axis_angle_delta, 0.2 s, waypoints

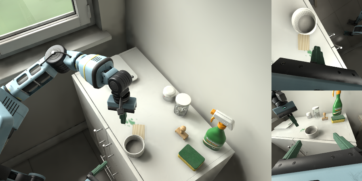R 654 111 108, 40 86 -33, 91 -42 -1, 108. L 618 350 84, 7 -22 -97, -100 0 -8, 0. Camera 789 -162 984, -14 60 -79, 98 22 0

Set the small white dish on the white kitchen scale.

right position: 0.0 0.1 0.0
left position: 0.7 -0.7 -0.1; rotation: -0.32 0.38 0.87 1.2; gripper: 4.0
